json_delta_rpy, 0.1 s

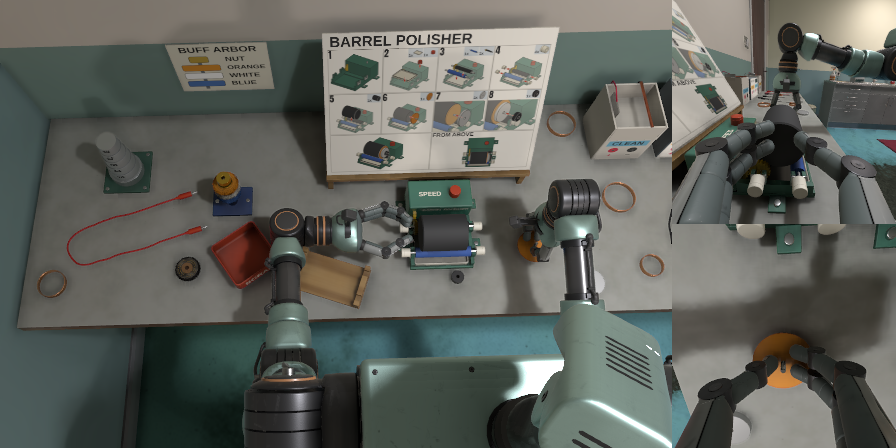R 457 -240 28, 1 0 -100, 100 0 1, 12, tips 0 -15 145, 12 14 147, -12 14 147. L 464 41 107, 0 -100 -5, -100 0 0, 20, tips 0 19 145, 12 -18 146, -12 -18 147. Base. Camera 28 181 1256, 37 0 -93, -3 -100 -1

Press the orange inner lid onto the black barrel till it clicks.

{"right": {"grip": 0.03, "thumb": {"thumb_x": 0.0, "thumb_y": 1.4, "thumb_z": 0.0}, "index": {"index_x": 0.0, "index_y": -2.1, "index_z": -0.4}, "middle": {"middle_x": 0.0, "middle_y": -2.3, "middle_z": -0.1}}, "left": {"grip": 0.17}}
